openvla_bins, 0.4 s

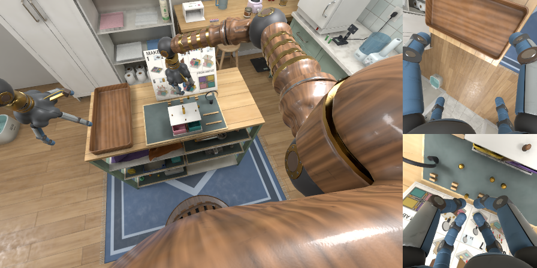R -106 -269 985, 15 38 91, -97 -11 21, 30, tips 0 -25 179, 24 0 179, 0 25 179, -25 0 179. L -585 -71 695, -19 13 97, 96 25 15, 195, tips 0 110 179, 110 0 179, 0 -110 179, -110 0 179. Camera 1732, 0 -48 -88

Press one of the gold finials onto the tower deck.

135 134 179 128 136 131 39 128 128 128 128 128 128 128 128 128 128 128 128 128 128 128 128 128 128 255 128 128 128 128 128 128 128 128 128 128 128 128
